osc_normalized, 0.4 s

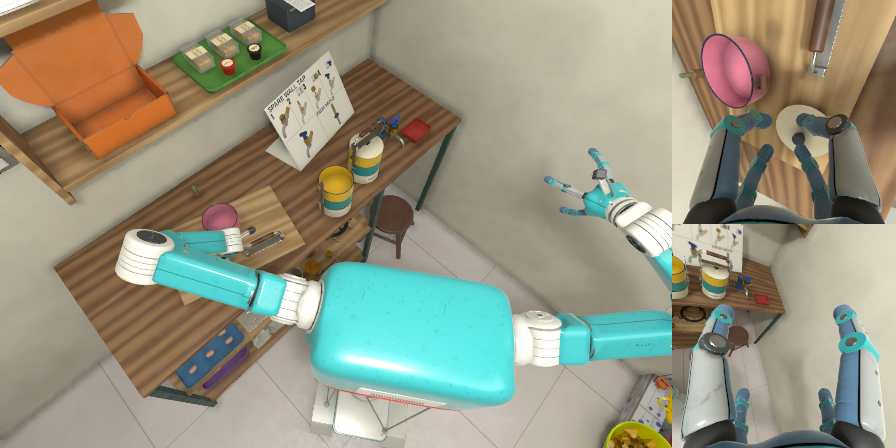R 368 -333 577, 84 21 -50, 17 -98 -12, 126, tips 0 -73 123, 72 0 123, 0 72 123, -72 0 123. L 252 576 130, 27 36 -89, 9 -93 -35, 40, tips 0 27 123, 27 0 123, 0 -26 123, -26 0 123. Base. Camera -210 153 1252, 48 6 -87, 16 -99 3

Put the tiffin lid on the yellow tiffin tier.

[0.000, 0.000, 0.000, 0.000, 0.000, 0.000, -1.00, 0.000, 0.000, 0.000, 0.000, 0.000, 0.000, 0.000, 0.000, 0.000, 0.000, 0.000, 0.000, -0.266, 0.246, -0.262, -0.097, -0.016, 0.354, 0.34, 0.000, 0.000, 0.000, 0.000, 0.000, 0.000, 0.000, 0.000, 0.000, 0.000, 0.000, 0.000, 0.000, 0.000, 0.000]
